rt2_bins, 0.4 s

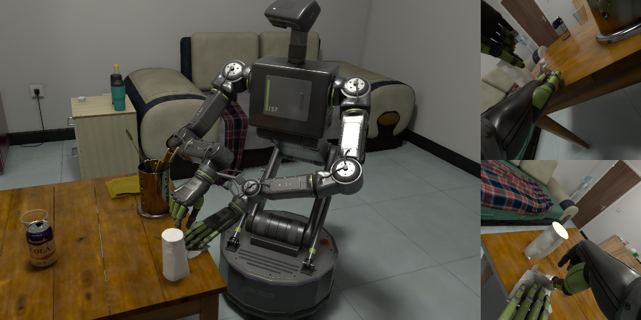R 594 -128 657, 21 -14 -97, 94 -25 24, 12, tips 15 28 124, 15 66 126, 7 43 74, -10 40 66, -22 40 59. L 493 -101 527, 25 -15 -96, -83 48 -29, 29, tips 55 -104 74, 26 -143 97, 4 -153 102, -18 -145 98, -40 -123 85. Camera 1427 360 1323, -84 -33 -43, -39 92 5

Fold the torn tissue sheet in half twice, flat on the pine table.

0 128 128 128 128 128 128 223 128 128 128 128 128 128 128 128 128 128 128 128 128 128 128 120 123 130 128 128 128 218 128 128 128 128 128 128 128 128 128 128 128 128 128 128 128
